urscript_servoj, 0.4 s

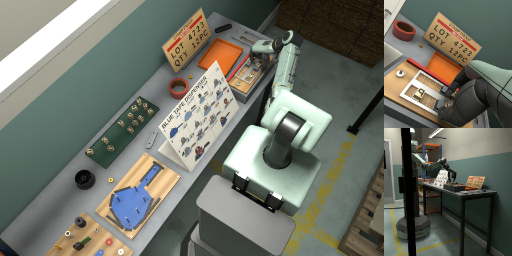R joints -17 53 52 35 -88 -63, 730 336 978, 0 2 -100, 10 99 2, 14, tips 20 33 149, 20 79 150, 8 52 83, -13 50 73. Torso joints 651. Base. Camera -364 -37 2296, 40 29 -87, 55 -83 -2
servoj([-0.3047, 0.9273, 0.9073, 0.6066, -1.5366, -1.0916])
rq_move(225)
set_thumb([0.020, 0.033, 0.149])
set_index([0.020, 0.079, 0.150])
set_middle([0.008, 0.052, 0.083])
set_ring([-0.013, 0.050, 0.073])
set_torso([0.651])
set_base([0.000, 0.000, 0.0000])

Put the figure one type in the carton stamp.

servoj([-0.3266, 0.9765, 1.0678, 0.6109, -1.7039, -0.9698])
rq_move(224)
set_middle([0.008, 0.052, 0.088])
set_ring([-0.013, 0.049, 0.079])
set_base([0.000, 0.000, -0.0001])
